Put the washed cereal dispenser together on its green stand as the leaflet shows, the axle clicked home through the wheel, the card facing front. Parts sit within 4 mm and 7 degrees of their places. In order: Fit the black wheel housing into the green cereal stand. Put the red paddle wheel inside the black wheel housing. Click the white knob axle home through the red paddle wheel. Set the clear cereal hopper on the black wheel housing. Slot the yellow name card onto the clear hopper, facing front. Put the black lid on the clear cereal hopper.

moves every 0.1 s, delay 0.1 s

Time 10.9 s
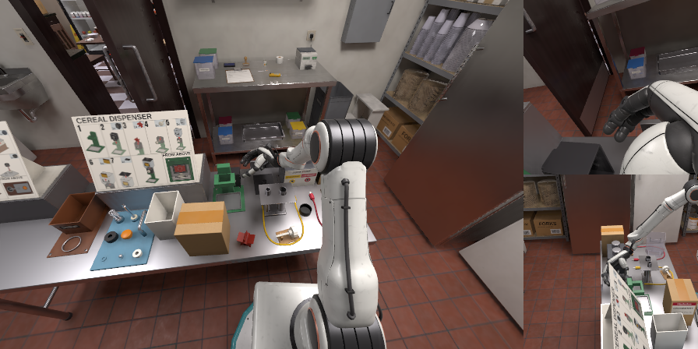C547 R476669417423562488494512599075t521518677i533614678m509615678r486557594l470556585e535555319

R482514497
R485510498
R488509498
R494504499
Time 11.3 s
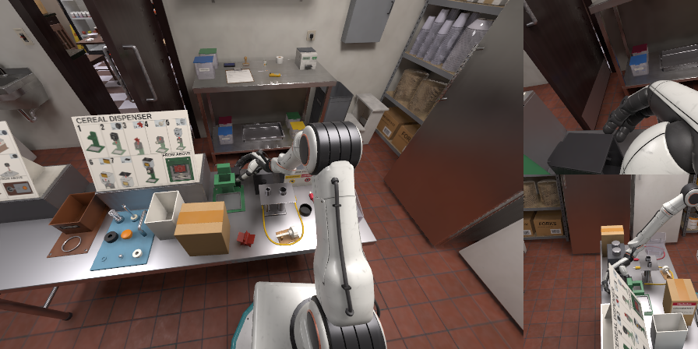C547 R468675416423562488494512599075t521518677i533614678m509615678r486557594l470556585e531558321

hold
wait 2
Rt500503500i500497500m500497500
Rt500509500i500492500m500492500
Rt500512500i500488500m500488500
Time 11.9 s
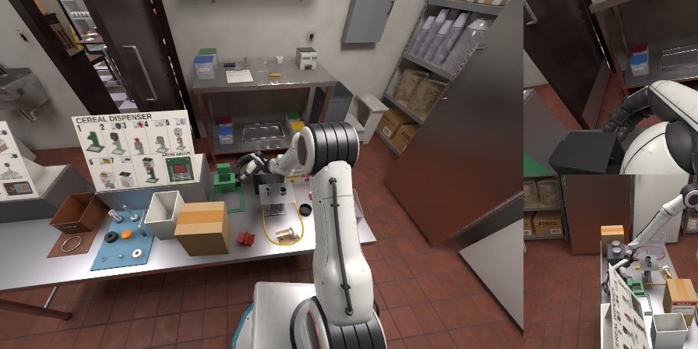C547 R467676416423562488494512599074t522519677i533614678m509614678r486557594l470556585e530559322

Rt500511500i500488500m500488500
Rt500499500i500501500m499500500
Rt500507499i500498500m500498499r500500498l500500498
Rt501522496i499492498m499492497r500500496l500500496
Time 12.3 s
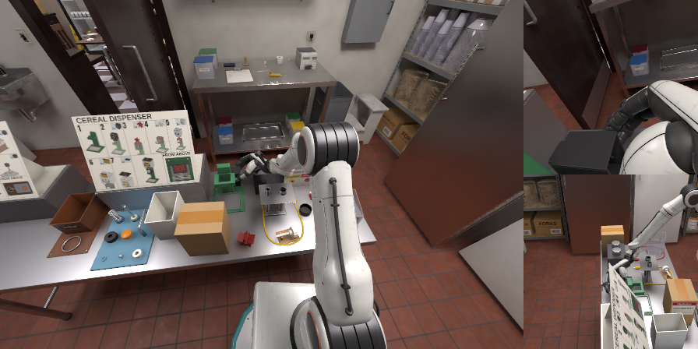C547 R467676416422562488494512599055t522527677i534603678m509604678r486557594l470556585e530559322

Rt503534492i498484497m500484495r500500496l501500496
Rr500500496l501501496
Rt503534491i498481496m499481494r500500496l501501496
Rt503533491r500500496
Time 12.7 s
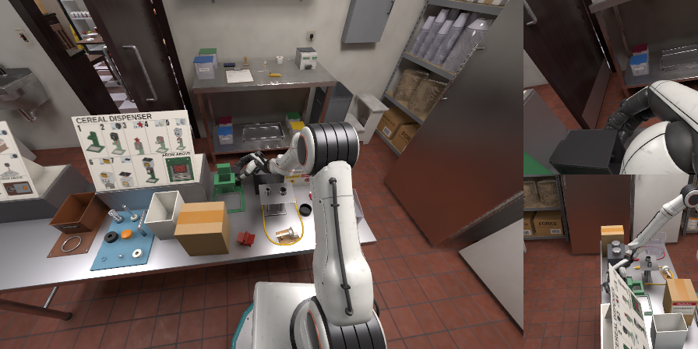C547 R467676416423562488494512599052t521531676i533604678m509604678r486557590l470556580e530559322

Rm499481495r500501496l500501497
Rt503534491m500482495r500501496l500501497
R501497499
R501489499r499501496l500501497
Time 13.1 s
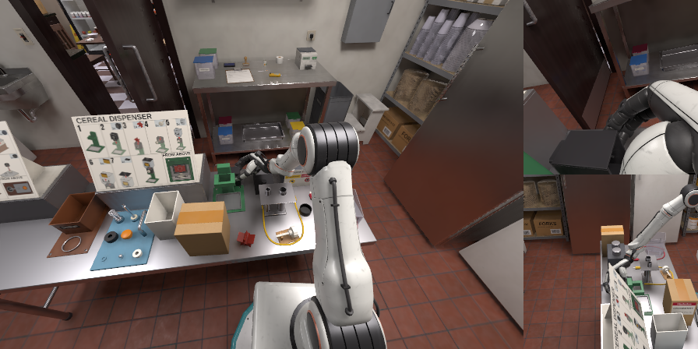C547 R467676416422562488494512599051t521530677i533603678m509603678r486558585l470558576e530559322

R503480500
R507473501
R512470503502500498500r500502498l500501499
R517468512509500493500
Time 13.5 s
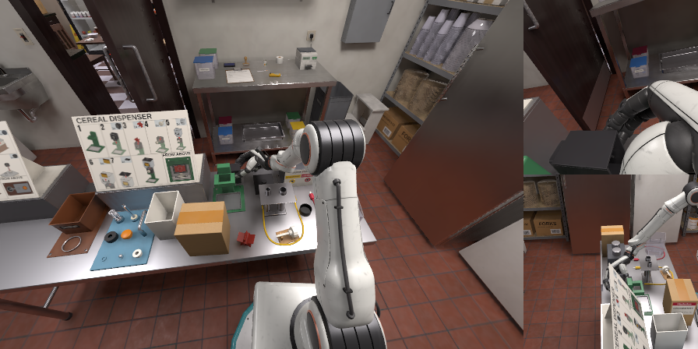C547 R468669417422562489494511599051t521530677i533602678m509603678r486558581l469559573e531555319

R520467520516501488500
R523466523519501483500
R526465522520502480500
R530462521520502477500
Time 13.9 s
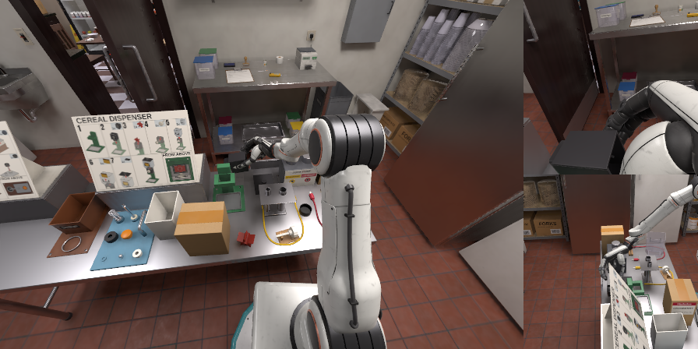C547 R477656425434575503496492600051t521530677i533602678m509603678r486560580l469559573e532548310

R532462518518502476500
R534462513515502476500
R535462508513503475500
R534464503510503476500
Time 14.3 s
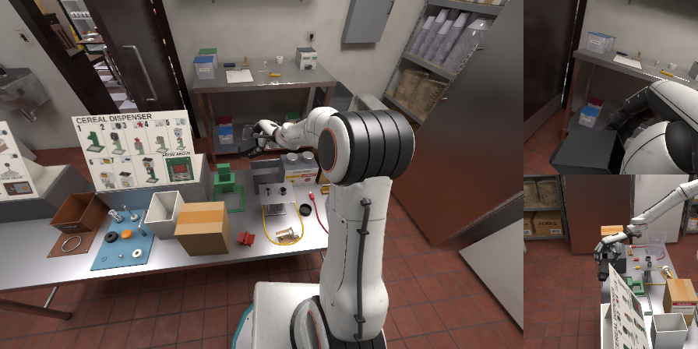C547 R492641434464589527491468594051t521530677i533602678m509603678r486560580l469559573e533541299

R530470498507502479500
R528472497506502481500
R523477494504502484500
R519481492502501486500
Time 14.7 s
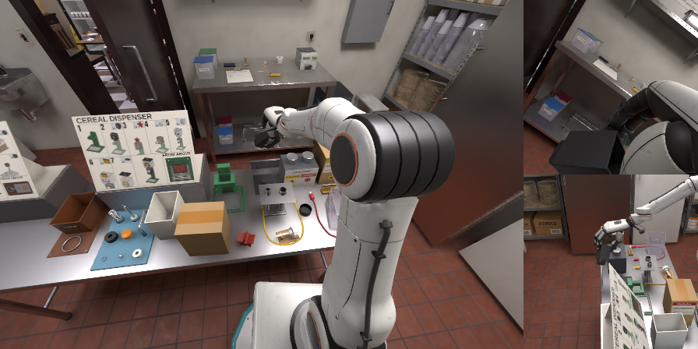C547 R508627436495592538483461591051t522530677i533602678m509603678r486560580l469559573e534536289

R518483491501501487500
R518483491500500488500
R520481488499500487500
R524477482497500483500
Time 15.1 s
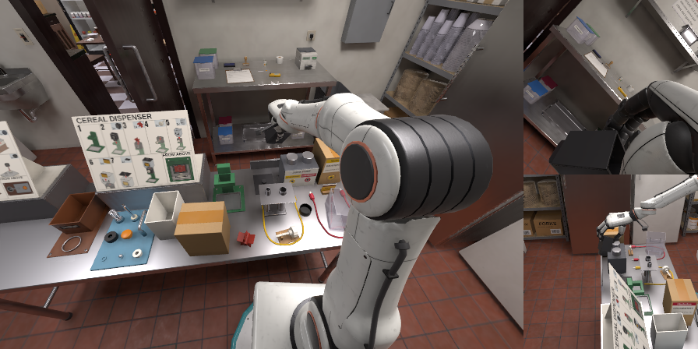C547 R517618433513590541477463590051t522530677i533602678m509603678r486560580l469559573e534533282

R528472475496500480500
R529470468494499479500
R529472464492498478500
R525486463491497480500
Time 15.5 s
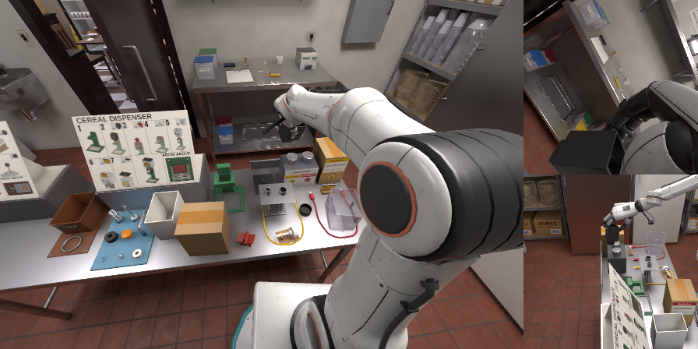C547 R530607422537585536467476591051t522530677i533602678m509603678r486560580l469559573e535530271

R521502465491497483500
R513515477493498490500
R504520490496500496500
R500516497
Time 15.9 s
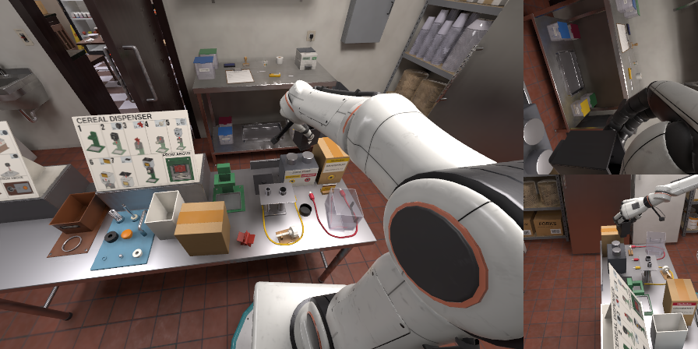C547 R540606408555578529459494591051t522530677i533602678m509603678r486560580l469559573e537529262

hold
hold
hold
hold
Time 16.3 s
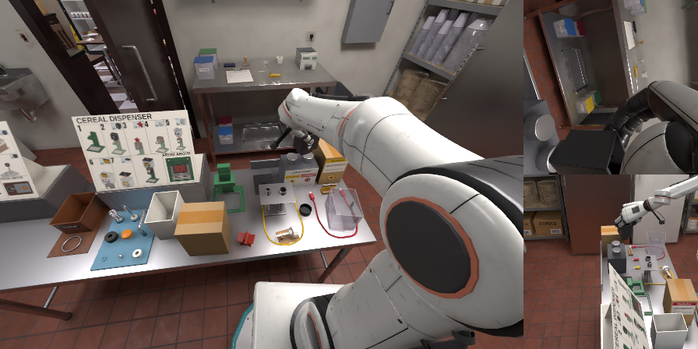C547 R540610407556578528460497592051t522530677i533602678m509603678r486560580l469559573e536529263

B499503499
B496509497
B493516495
B491524493
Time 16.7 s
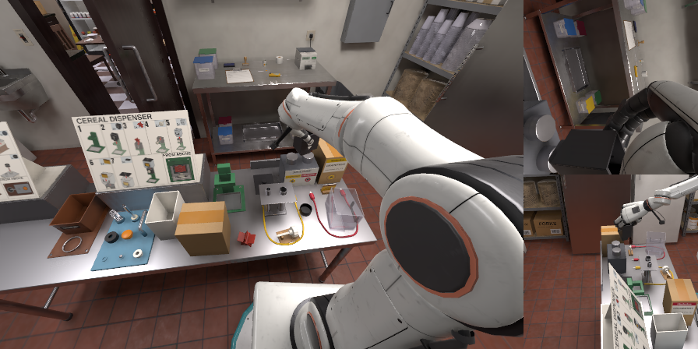C547 R539610407556578527460497592051t522530677i533602678m509603678r486560580l469559573e536529262

Rt502535491i499483497r499501499 B489530491
R499499499 B486536489
B484542487
B482547485
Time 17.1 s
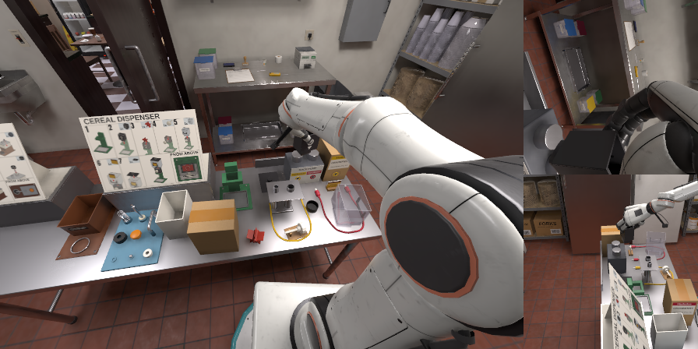C547 R539610407556578527460497592051t522530677i534602678m509603678r485561579l469560573e536529262

B480551484
B479556483
B478560482
B477563481
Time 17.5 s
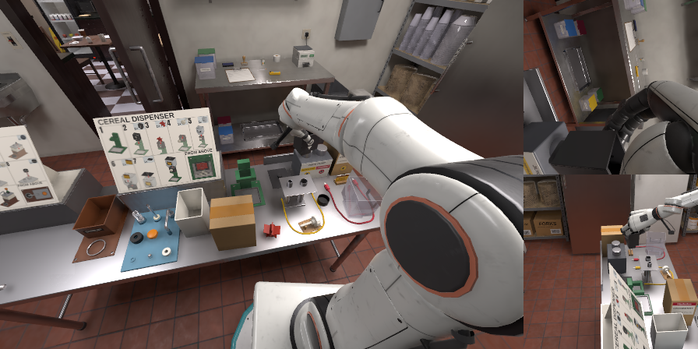C547 R539610407556578528460497592051t522530677i534602678m509603678r485561579l469560573e536529263

B476564480
B475565479
B475566479
B475567480
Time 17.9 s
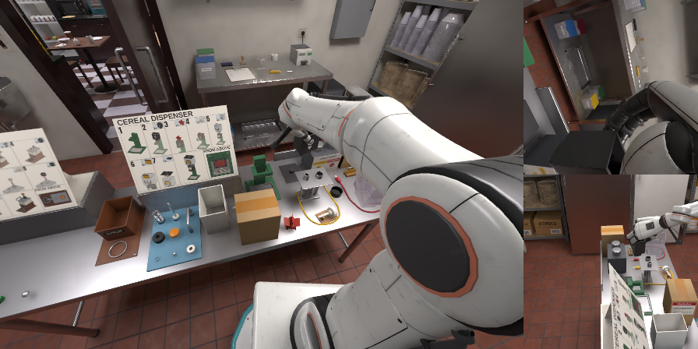C547 R540610407556578528460497592051t522530677i534602678m509603678r485561579l469560573e536529263

B476564481
B476564480
B477560481
B478557482
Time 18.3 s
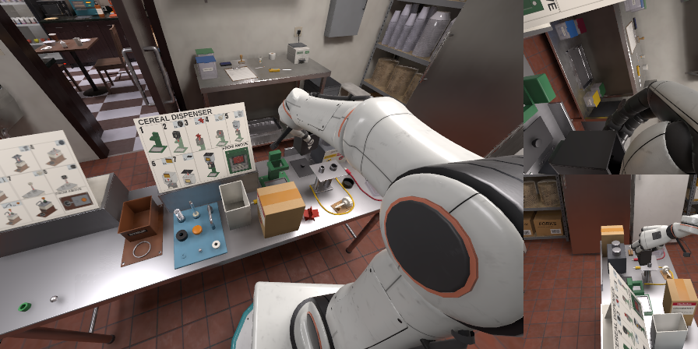C547 R540610407556578528460497592051t522530677i534602678m509603678r485561579l469560573e537529263

B480552484
B482548485
B483544486
B485538488
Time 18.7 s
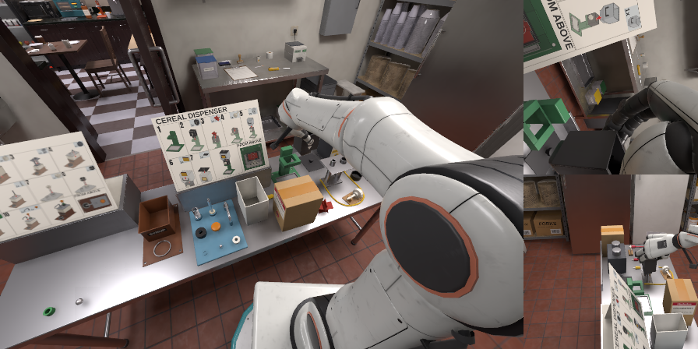C547 R540610407556578528460497592051t522530677i534602678m509603678r485561579l469560573e537529263

B488532490
B491525492
B493518495
B495511497
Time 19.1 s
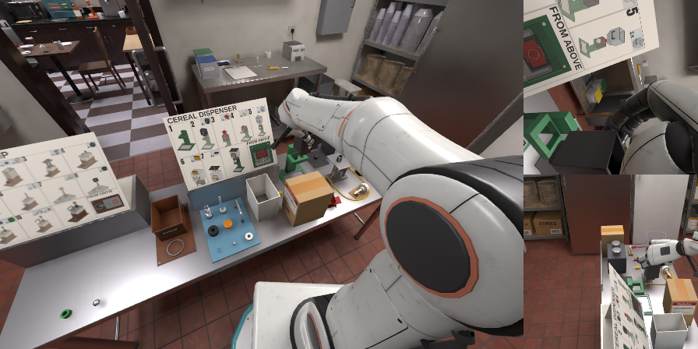C547 R540610407556578528460497592051t522530677i534602678m509603678r485561579l469560573e537529263

hold
hold
hold
R500505507
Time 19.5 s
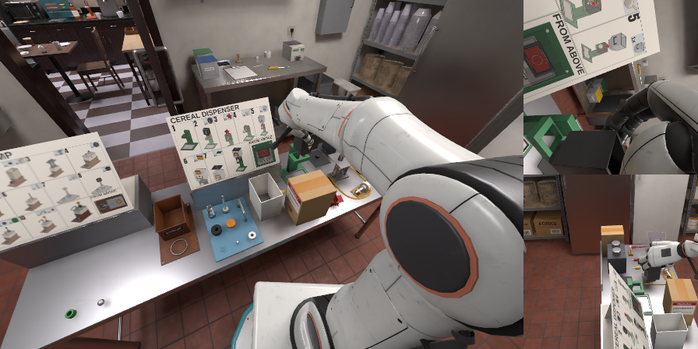C547 R540610407556578528460497592051t522530677i534602678m509603678r485561579l469560573e536529263

R500511515
R501519523
R501522527501499500500
R500522524
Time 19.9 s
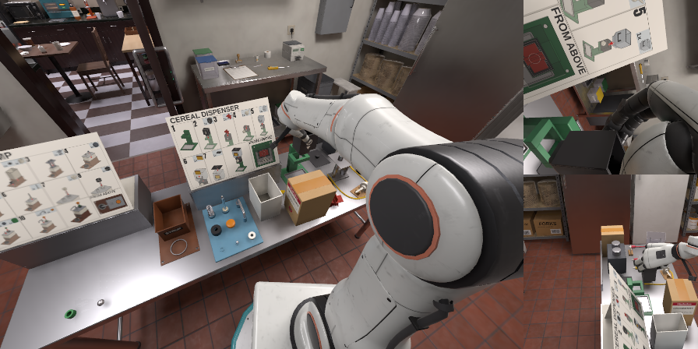C547 R540615414556578527460497592051t522530677i534602678m509603678r485561579l469560572e535530270

R500516516501499500500
R501507508
hold
hold
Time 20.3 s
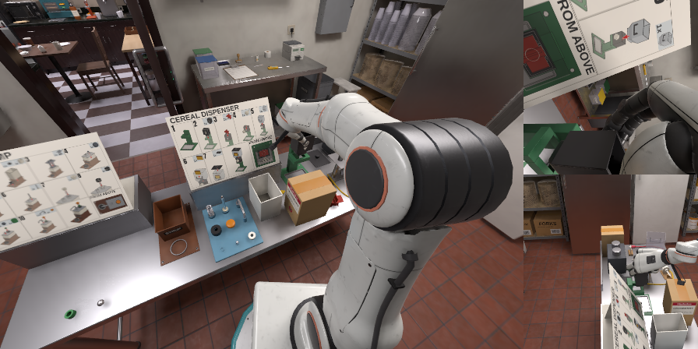C547 R540623421556578528459497591051t522530677i534602678m509603678r485561579l469560573e534532280

hold
R502504503500500501500
R503509506500501502500
R503511505
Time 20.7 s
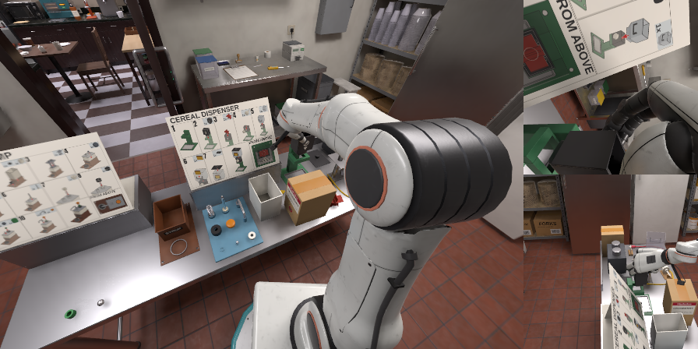C547 R540623422556578528459496591051t522530677i534602678m509603678r485561579l469560572e534533281

R501508503
R499507501
R499506500
R500506499
